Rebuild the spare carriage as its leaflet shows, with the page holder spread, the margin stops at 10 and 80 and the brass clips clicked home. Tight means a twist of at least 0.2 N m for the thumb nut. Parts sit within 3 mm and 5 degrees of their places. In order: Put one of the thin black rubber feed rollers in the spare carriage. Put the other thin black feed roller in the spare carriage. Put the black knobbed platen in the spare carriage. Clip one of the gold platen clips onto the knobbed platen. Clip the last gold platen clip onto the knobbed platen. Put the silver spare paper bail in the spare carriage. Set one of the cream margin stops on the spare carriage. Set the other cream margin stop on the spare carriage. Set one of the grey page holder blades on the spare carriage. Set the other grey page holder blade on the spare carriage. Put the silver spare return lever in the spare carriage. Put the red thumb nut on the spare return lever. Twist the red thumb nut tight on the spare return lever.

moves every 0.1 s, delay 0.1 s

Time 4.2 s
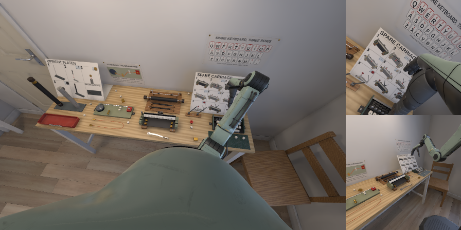C557 R586651384500600500515500599115t519487648i527625649m505626650r484626645e542642297

hold
R500502500
R500507500e500507500
R500514500e500515500
R500521500e500520500
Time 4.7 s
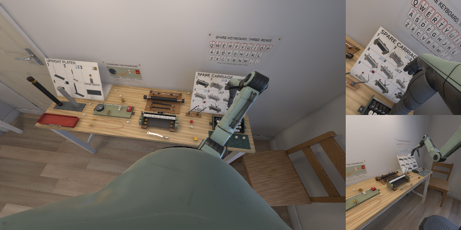C557 R586652384500600500515500599115t519487648i527625649m505626650r484626645e542642297

R500525500e499522498
R500523500e499521499
R500521500e500520500
R500520500e500520500
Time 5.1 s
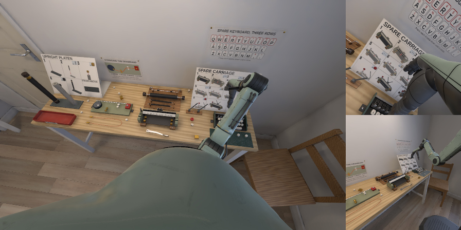C557 R586653384500600500515500599115t519487648i527625649m505626650r484626645e542643296

R500519500e500520500
R500519500e500520500
R500520500e500520500
R500520500e500520500
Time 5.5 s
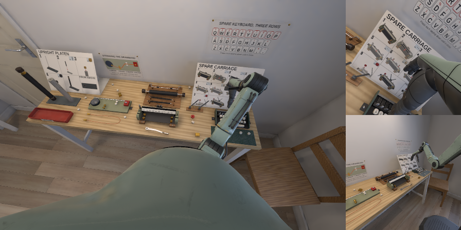C557 R586653384500600500515500599115t519487648i527625649m505626650r484626645e542641296

R500519500e500520500
R500516500e501519501
R500510500e502515502
hold
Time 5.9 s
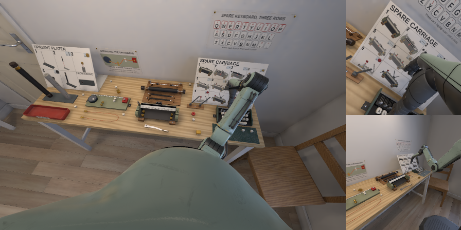C557 R586652384500600500515500599115t519487648i527625649m505626650r484626645e542642297

hold
hold
hold
hold
hold
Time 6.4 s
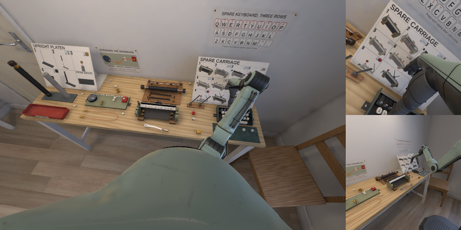C557 R586651384500600500515500599115t519487648i527625649m505626650r484626645e542642297

Ri501500500r500496501
Ri502500500m501500500r500473498
Ri503500500m502500500r501432476
Rm503500500r502429446
Rr503454439
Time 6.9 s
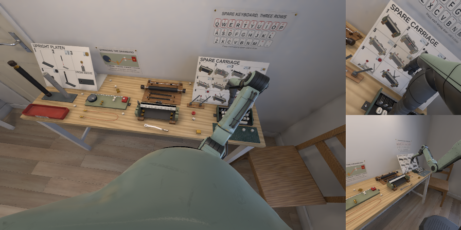C557 R586651384500600500515500599115t519487648i530625649m506626650r483576635e542642297

Rr502487457
Rr501501485
Rr500500495
R495501501499502500500t500502501i500495501m500498500
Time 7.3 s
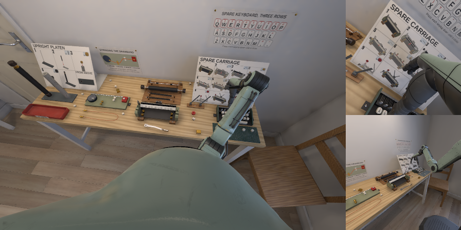C557 R586651384500600500515500599115t519487647i530625649m508626650r487549582e542642297

R481504504498508501500t500506501i500492501m500494500
R468506508497513501500t500509501i500489500m500491500
R461507510496515501500t500511501i500490500m500489500
R459507511495516501500t500509501i500490500m500489500
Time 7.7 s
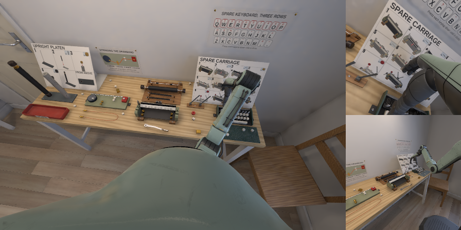C557 R576653386498600497529504596105t519493648i530614650m508619650r486548580e534645299

R460508510495517502500t500506500i500490500m500489500
R461508510496517502500t500504499i500489500m500489500
R460508510496517502500t500502498i501489500m500489500
R460507510496517503500t500506499i501489500m500489500
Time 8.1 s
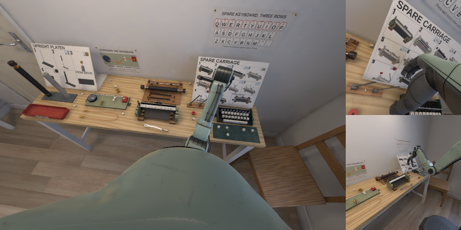C557 R558657390494599491553511584082t520502649i530602650m508605650r486548580e523645302

R460507510496516503500t500509500i500489500m500489500
R460507510497516503500t500510500i500489500m500489500
R461508509496517503500t500511500i500489500m500489500
R461508509496517503500t500511500i500489500m500489500
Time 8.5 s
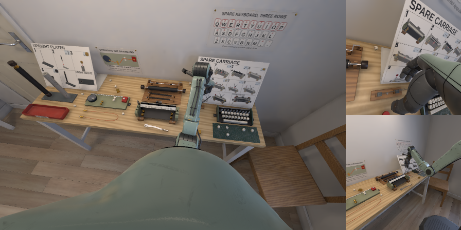C557 R540660395486598488572518567059t520512649i531588650m508591650r486548580e513644307

R460507510497516503500t500511500i500489500m500489500
R460507510498516504500t500511500i500494500m500489500
R461507509499517505500t500511500i500496500m500495500
R461507509498517505500t500511500m500496500
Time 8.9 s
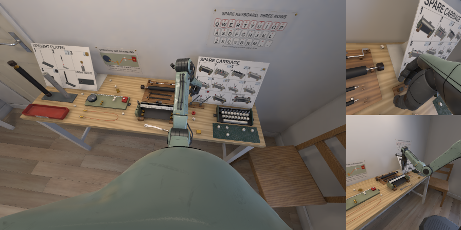C557 R522663399478597489586525545033t520525649i531577650m508577650r486548580e505640313

R461508509498516504500t500504500i500498500
R461507509498516504500t500508498i499495498m500494498r500500498
R461508509499517505500t500501500i500499500m500499500r501500500
R462508510500516505500t500504500i500501500m500501500
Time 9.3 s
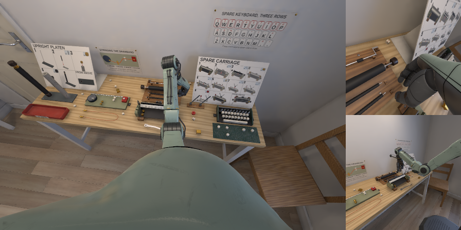C557 R503667403469595493593532520020t520534648i530573649m508573649r486548579e498635318

R473506507500511503500t500506499i500498500m500498500r500500499
R490502503t499500500i500501500m500501500r499500500
Rt500501500
R501499500500500501500r500500501
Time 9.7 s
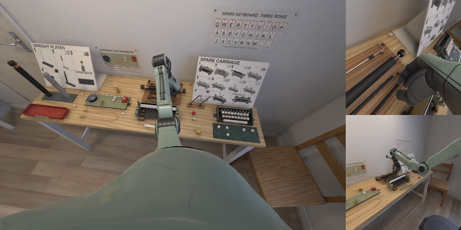C557 R494669406465594498593535508017t520537648i531573650m508573649r486548579e495633320

hold
R500500500
R497502500500501500500
R486508500500506502500
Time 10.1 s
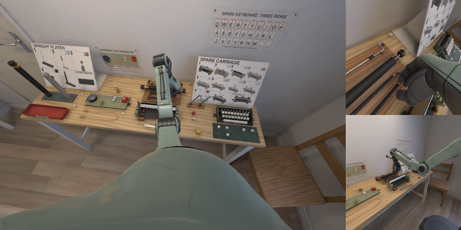C557 R494669406465594497593535508019t520537648i531575650m508575650r486548580e495633320

R475514501500511503500
R471517502500513503500
R474517501500511503500
R485516500500507502500
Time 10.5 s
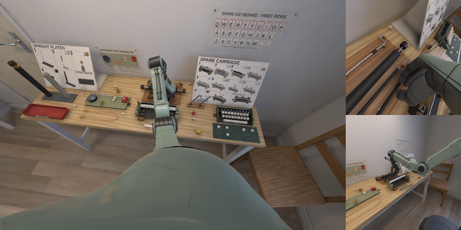C557 R483675407461592503592539492019t520537648i531575650m508575650r486548580e490632321

R493513500
R494508502
R491505503
R487503504
